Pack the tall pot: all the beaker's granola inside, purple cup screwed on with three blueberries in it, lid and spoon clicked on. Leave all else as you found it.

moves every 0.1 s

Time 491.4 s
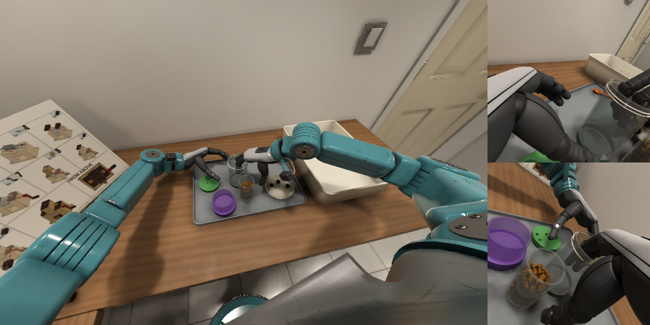C548 R504609334485599496415489551069t515505625i521589626m504589625e601573303 L479614348585546474471500404086t515504624i521403625m504403625e432573269 E476547

L502499497500504501500e513487508
hold
hold
hold
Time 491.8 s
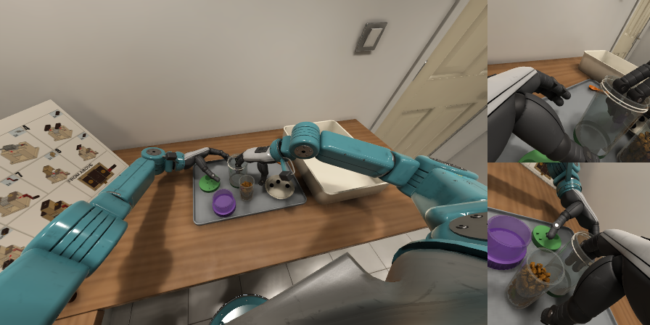C548 R504609335486599497414489550069t515505625i521589626m504589625e601573304 L479614347584547471468500405086t515504624i521403625m504403625e435570271 E476547

R498495500 L510502497
R497489501 L519505494
R496484501 L524508491e489516490
R498482500 L524507491t500497500i500504500m500503500e492509493
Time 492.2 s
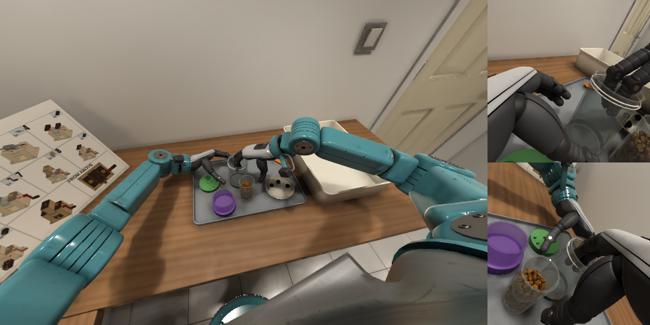C548 R503605335486599497414489550069t515505625i521589626m504589625e599572305 L486615345584547471468500405086t515504624i521403625m504403625e431575268 E476547

R499480500 L520505492500500500500t500492500i500509500m500508500e494506495
R500479500 L514502495t500495500i500506500m500505500e497504497
R500479500 L507501497t500496500i500506500m500505500e498502499
R500481500 L502500499t500496500i500506500m500505500e499501500
